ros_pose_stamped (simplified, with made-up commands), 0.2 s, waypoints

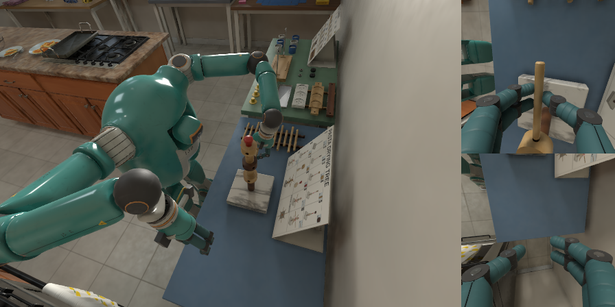R 367 -400 380, 18 1 -98, 98 0 18, 34, tips 0 -26 146, 12 25 146, -12 25 147. L 396 73 143, -27 -3 -96, 96 3 -27, 6, tips 0 12 145, 12 -11 145, -12 -11 145. Base. Camera 549 -512 902, -27 58 -77, 95 31 -10
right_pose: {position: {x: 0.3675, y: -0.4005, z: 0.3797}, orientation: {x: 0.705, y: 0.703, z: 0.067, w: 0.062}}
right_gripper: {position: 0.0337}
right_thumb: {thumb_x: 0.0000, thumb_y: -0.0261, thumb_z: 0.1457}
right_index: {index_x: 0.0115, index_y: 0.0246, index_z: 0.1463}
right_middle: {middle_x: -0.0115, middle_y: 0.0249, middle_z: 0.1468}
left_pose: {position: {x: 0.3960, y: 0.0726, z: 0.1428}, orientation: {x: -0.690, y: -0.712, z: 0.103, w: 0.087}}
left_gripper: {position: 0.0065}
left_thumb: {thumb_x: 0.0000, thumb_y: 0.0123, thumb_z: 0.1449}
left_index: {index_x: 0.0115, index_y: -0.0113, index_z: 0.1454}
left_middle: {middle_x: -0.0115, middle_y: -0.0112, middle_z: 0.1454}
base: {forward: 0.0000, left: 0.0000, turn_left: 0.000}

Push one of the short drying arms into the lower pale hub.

right_pose: {position: {x: 0.3675, y: -0.4005, z: 0.3795}, orientation: {x: 0.705, y: 0.703, z: 0.066, w: 0.062}}
right_gripper: {position: 0.0333}
right_thumb: {thumb_x: 0.0000, thumb_y: -0.0260, thumb_z: 0.1458}
right_index: {index_x: 0.0115, index_y: 0.0243, index_z: 0.1462}
right_middle: {middle_x: -0.0115, middle_y: 0.0243, middle_z: 0.1468}
left_pose: {position: {x: 0.3964, y: 0.0693, z: 0.1428}, orientation: {x: -0.690, y: -0.712, z: 0.103, w: 0.087}}
left_gripper: {position: 0.0000}
left_thumb: {thumb_x: 0.0000, thumb_y: 0.0000, thumb_z: 0.1394}
left_index: {index_x: 0.0115, index_y: -0.0026, index_z: 0.1426}
left_middle: {middle_x: -0.0115, middle_y: -0.0028, middle_z: 0.1428}
